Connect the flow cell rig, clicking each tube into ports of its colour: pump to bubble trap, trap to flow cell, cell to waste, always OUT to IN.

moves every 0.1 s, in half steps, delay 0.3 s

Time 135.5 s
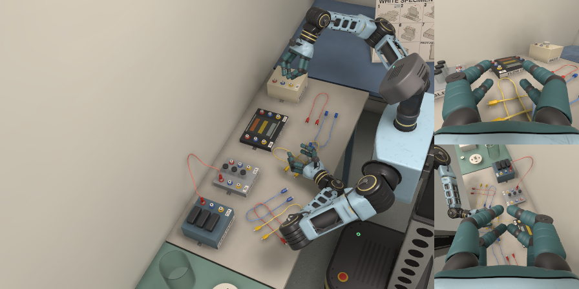C550 R525797569449571451431500573000t519491629i519505627m481506628r481494628e615799616 L529875539445500584584500555048t519532631i519468631m481468631r481532631e520844435

Rt500507496i500489494m500486491r500514491
Rt500501500i500498499m500494497r500506497
Rt500495503i500507504m500503502r500497502
Ri500507503
hold
Rt500513493i500483490m500482489r500518489
Rt500525484i500467475m500467474r500533473
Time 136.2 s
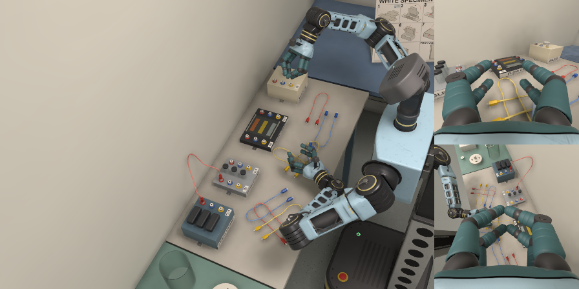C550 R525797569449571451431500573000t519489630i519505627m481507628r481493628e615799616 L529875539445500584584500555048t519532631i519468631m481468631r481532631e520844435

Rt500527481i500465469m500464466r500536466
Rt500519488i500474479m500471476r500529476
Rt500513492i500481487m500478484r500522484
Rt500507496i500489493m500486491r500514491
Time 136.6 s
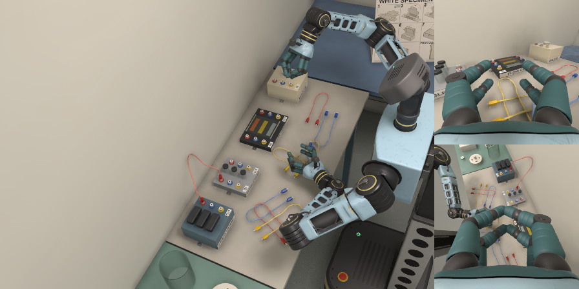C550 R525797569449571451431500573000t519492628i519502625m481505627r481495627e615799616 L529875539445500584584500555048t519532631i519468631m481468631r481532631e520844435

Rt500501500i500498499m500494497r500506497
Rt500495503i500507504m500503502r500497502
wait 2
Rt500510495i500487493m500486492r500514492
Rt500523486i500469478m500469477r500531477
Rt500528480i500463467m500464466r500536466
Rt500521487i500471477m500470475r500531474
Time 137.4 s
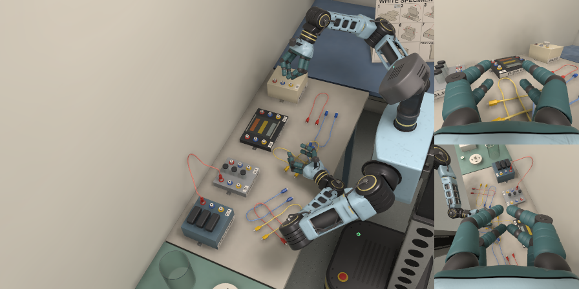C550 R525797569449571451431500573004t519488630i519508628m481508629r481492629e615799616 L529875539445500584584500555048t519532631i519468631m481468631r481532631e520844435

Rt500515492i500479485m500477483r500523483
Rt500509496i500487492m500485491r500516490
Rt500503499i500496497m500493496r500508496
Rt500497501i500505502m500501501r500499501
Rt500495502i500506503m500502502r500497502
hold
Rt500509496i500487493m500486492r500514492
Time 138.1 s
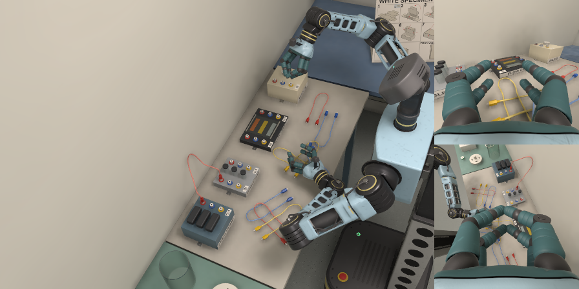C550 R525797569449571451431500573000t519492628i519503626m481506627r481495627e615799616 L529875539445500584584500555048t519532631i519468631m481468631r481532631e520844435

Rt500523487i500470478m500470477r500531477
Rt500528481i500464468m500464466r500537466
Rt500522486i500472477m500470474r500531474
Rt500516491i500479485m500477483r500523482
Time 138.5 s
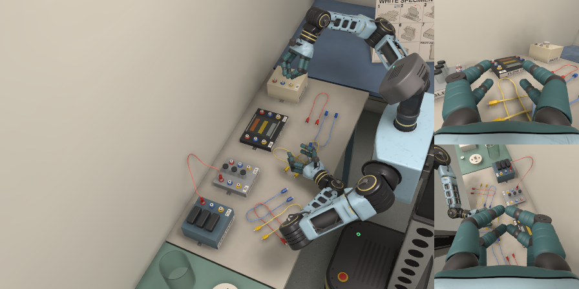C550 R525797569449571451431500573000t519492628i519503626m481505627r481494628e615799616 L529875539445500584584500555048t519532631i519468631m481468631r481532631e520844435

Rt500510495i500487492m500485490r500516489
Rt500503499i500496498m500493497r500508496
Rt500497502i500505503m500502502r500499502
Rt500496502i500507503m500503502r500498502
hold
Rt500509496i500488493m500486492r500514492
Rt500523487i500470478m500469477r500531477
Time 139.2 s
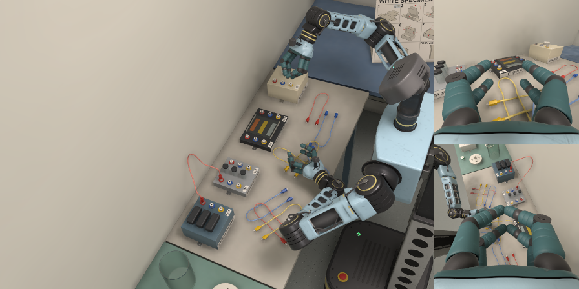C550 R525797569449571451431500573000t519490629i519505627m481507628r481493628e615799616 L529875539445500584584500555048t519532631i519468631m481468631r481532631e520844435

Rt500528481i500463468m500464466r500536466
Rt500521486i500471477m500470474r500531474
Rt500515491i500479485m500477483r500523482
Rt500509495i500487492m500485490r500516489
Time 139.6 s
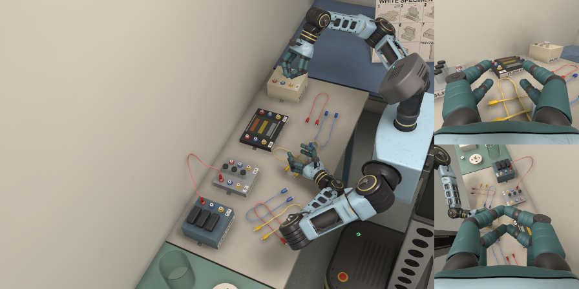C550 R525797569449571451431500573000t519493628i519503626m481505627r481495627e615799616 L529875539445500584584500555048t519532631i519468631m481468631r481532631e520844435

Rt500503499i500496498m500493497r500508496
Rt500497502i500505503m500502502r500499502
Rt500496502i500507503m500503502r500498502
hold
Rt500510495i500488493m500486492r500514491
Rt500523486i500470478m500469477r500531476
Rt500527481i500464468m500464466r500536466
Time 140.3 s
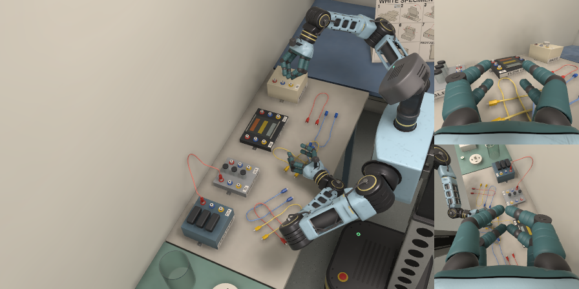C550 R525797569449571451431500573000t519489630i519505627m481507628r481493629e615799616 L529875539445500584584500555048t519532631i519468631m481468631r481532631e520844435

Rt500520486i500472477m500470474r500530474
Rt500517489i500476481m500474478r500526478
Rt500505496i500491493m500489491r500511491
Rt500490502i500513503m500510502r500490502
Rt500484504i500523506m500519505r500481505
R505510496503500499500m500518505r500482505e504496500 L498498496t500489500i500511500m500511500r500489500
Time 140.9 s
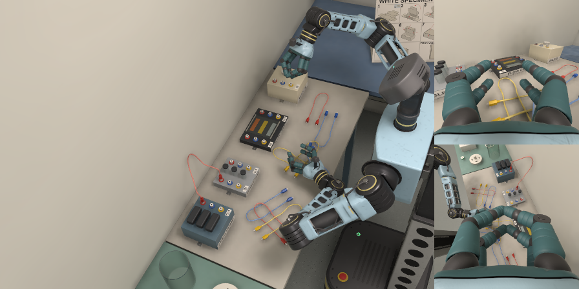C550 R525797569449571451431500573000t519492627i519502625m481505626r481495626e615799616 L529875539445500584584500555048t519532631i519468631m481468631r481532631e520844435

R509532494507500500500t500493502i500512503m500511503r500489503 L492494490t500493498i500511498m500511498r500489498
R514562492513498499500t500500501i500503501m500503501r500497501 L482488484t500497500i500503500m500502500r500497500
R521590490521496492500t500502500i500499501m500499501r500501501 L475482477t500496500i500504500m500504500r500496500
R523608486529494488500t500504498i500495498m500495498r500506498 L469480473500502500500t500497501i500503501m500503501r500497501
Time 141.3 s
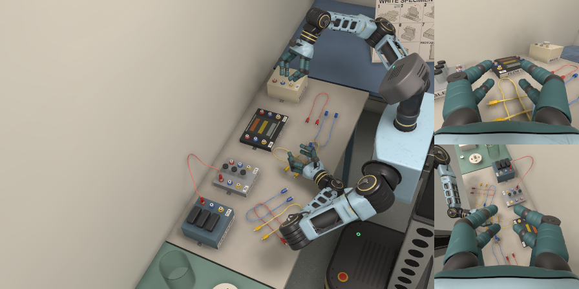C550 R525797569449571452431500573024t519479631i519519630m481519630r481481630e615798616 L529875539445500584584500555044t519530631i519470631m481470631r481530631e520844435

R524618485535494482500t500498499i500501500m500501500r500499500 L466480471500504500500t500496500e490460460
R523622482537492479500t500498500 L464480470502506501500t500491497i500514496m500513496r500487496
R523622482536492478500i500503501m500503501r500497501 L464480467502508501500t500479491i500531485m500530486r500469486
R525620483535492479500t500500501i500501501m500501501e479508496 L465482466500508500500t500501501i500498501m500498501r500502501
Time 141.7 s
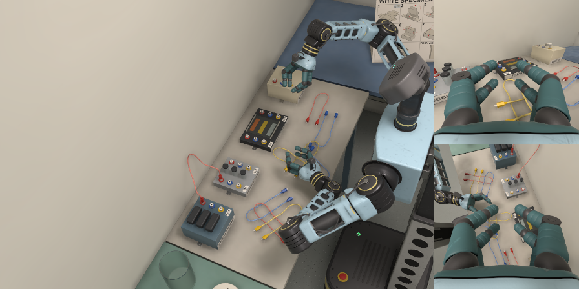C550 R529813568453579460430494571024t519480630i519520630m481520630r481480630e618801617 L525872535446500584584500554029t519523631i519478631m481478631r481522631e519841430

R528620482533490481500 L466484464500508500500i500488504m500489504
R531620482532490480500t500501500i500499500m500499500r500501500 L468484465500508500500
R532620480529490481500i500499500 L469484463500510500500
R532620480523492482500 L469486463500510500500
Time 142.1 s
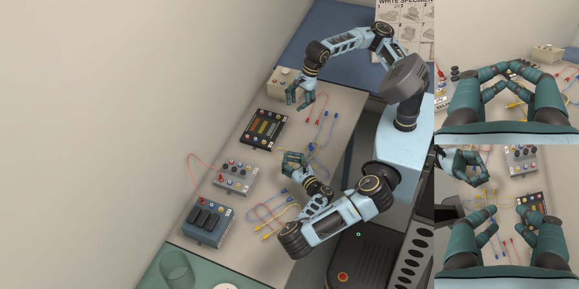C550 R532835565465591476425488566029t519477631i519523631m481523631r481478631e616803617 L518869530450500586586500550006t519514629i519491627m481489628r481510628e519834422

R533620478518494483500t500501500i500499500m500499500r500501500 L468486461500508500500
R535620479512496484500 L470488462500508500500
R535620479510496485500m500499500 L470488462500508500500
R531616482506498483500 L472488463500508500500
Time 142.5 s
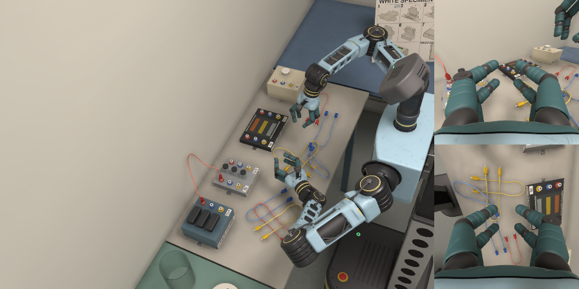C550 R538856562476597490421487559028t519478631i519522631m481522631r481478631e611807616 L513867524455500589589500545025t519521631i519480631m481479631r481521631e521827413

R525610487506500480500 L472488466
R516592489504504479500e466530483 L476490471500504500500
R509566494503504481500e467516484 L483492478
R504538498501504487500e475510487 L491496487
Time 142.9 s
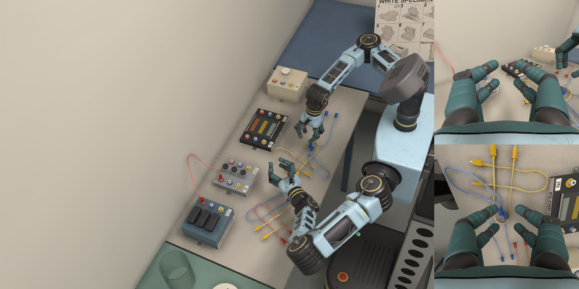C550 R543876559486599495418492557026t519479631i519521631m481521631r481479631e607814614 L508865518459500591591500541025t519521631i519479631m481479631r481521631e524823405

hold
R502506501 L501498498
hold
R503500499500500500500
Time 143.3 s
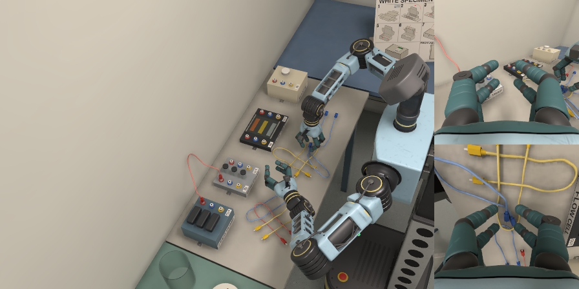C550 R544887558497600496419499559026t519479631i519521631m481521631r481479631e602818612 L505864514460500592592500540025t519521631i519479631m481479631r481521631e527820401

hold
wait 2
R502498501
R502498504 L503498502
hold
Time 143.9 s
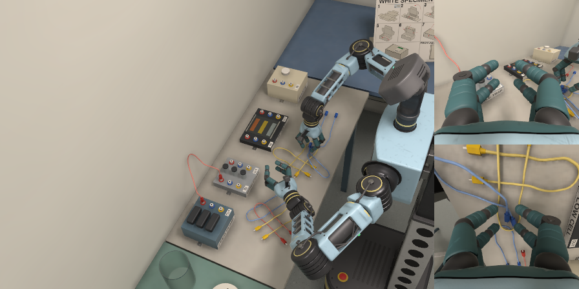C550 R545888558497600497419500559026t519479631i519521631m481521631r481479631e601818611 L505864514460500592592500540025t519521631i519479631m481479631r481521631e527820400

hold
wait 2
R502498494497488501500t500502500i500498500m500498500r500502500
R499498487494476501500t500505498i500493498m500492498r500508498
R498498480492462502500t500502499i500498499m500497499r500503499
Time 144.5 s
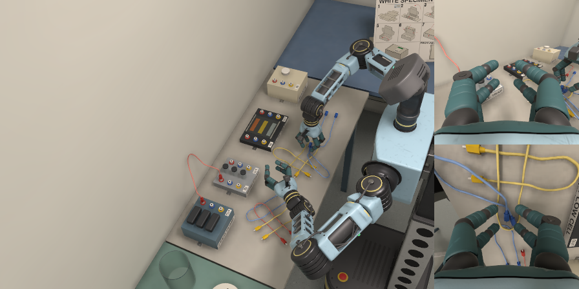C550 R545887559497600496419500559026t519479631i519521631m481521631r481479631e602818612 L505864514460500592592500540025t519521631i519479631m481479631r481521631e527820401

R498500473489450502500t500505499i500492498m500492498r500508498
R498502470489442502500t500500501i500499500m500499500r500501500
R497502467486436503500t500504499i500493498m500493498r500507498
R497504467486434503500t500497501i500504502m500504502r500496502
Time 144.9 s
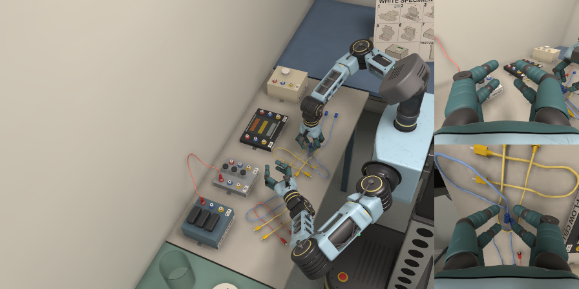C550 R544887557497600494413501549019t519482630i519517630m481517630r481483630e601818611 L505864514460500592592500540025t519521631i519479631m481479631r481521631e527820401

R496506469486434503500m500505502r500495502
R497508472486440503500t500497501
R496510476488448504500
R499516483491460504500
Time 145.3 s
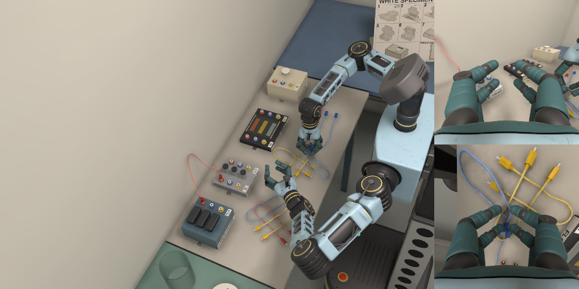C550 R543888552500599486401502516013t519485630i519514629m481513629r481487629e599819610 L505864514460500592592500540025t519521631i519479631m481479631r481521631e527820401

R500520488494472501500
R502524494497484501500
R501526498
R503526499
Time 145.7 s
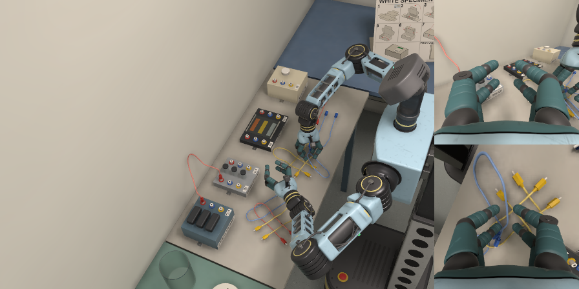C550 R543890547504598480401500484021t519482631i519518631m481518631r481482631e597821608 L505864514460500592592500540025t519521631i519479631m481479631r481521631e527820401

R503520499
R503512499
R502506501500500500500t500505500i500495500m500495500r500505500
hold
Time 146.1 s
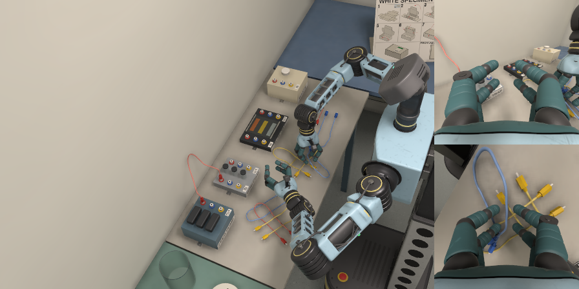C550 R543894546505598479403500477021t519482631i519518631m481518631r481482631e596824607 L505864514460500592592500540025t519521631i519479631m481479631r481521631e527820401

Rt500505500i500495500m500495500r500506500
Rt500505500i500495500m500495500r500506500
Rt500505500i500495500m500495500r500506500
Rt500505500i500495500m500495500r500506500
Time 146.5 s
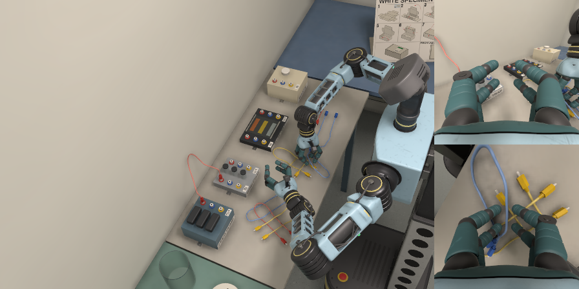C550 R543896546505598479403500477014t519485631i519515631m481515631r481485631e596824607 L505864514460500592592500540025t519521631i519479631m481479631r481521631e527820401

Rt500505500i500495500m500495500r500506500
Rt500505500i500494500m500494500r500506500
Rt500506499i500494499m500493499r500507499
Rt500507499i500492499m500492499r500508499
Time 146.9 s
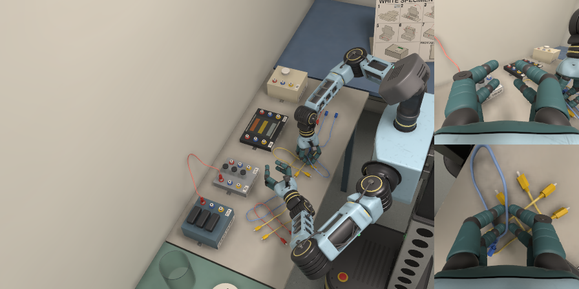C550 R543896547505598479403500477003t519491631i519510631m481510631r481491632e596824607 L505864514460500592592500540025t519521631i519479631m481479631r481521631e527820401

Rt500505498i500493497m500492497r500508497
Rt500510495i500486494m500485493r500515493
Rt500514493i500479490m500479489r500521489
Rt500516493i500478489m500477488r500523488
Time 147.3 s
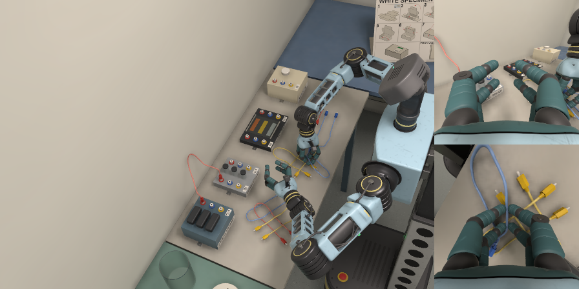C550 R543896547505598479403500477002t519492633i519510633m481510633r481492633e596824607 L505864514460500592592500540025t519521631i519479631m481479631r481521631e527820401

hold
hold
R503488499t500515493m500478489 Lt500512500i500488500m500488500r500512500
R503472499r500522489
